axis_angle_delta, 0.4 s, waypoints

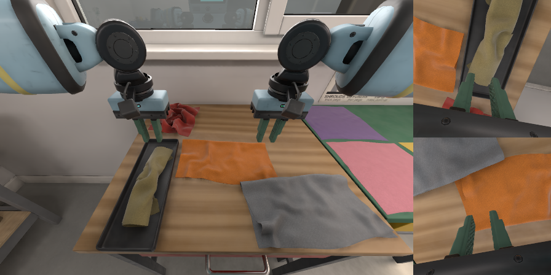R 530 -159 895, 0 1 -100, 2 100 1, 24. L 531 144 895, 0 0 -100, 1 100 0, 24. Base. Head 0 42. Camera 247 0 1148, 74 0 -67, 0 -100 0

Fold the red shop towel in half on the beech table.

right position: 0.0 0.0 0.0; rotation: 0.47 -0.85 0.22 0.1
left position: 0.0 -0.1 0.0; rotation: 0.60 -0.34 -0.72 0.2
base: 3.5 5.4 -0.1
head: 0.1 0.2
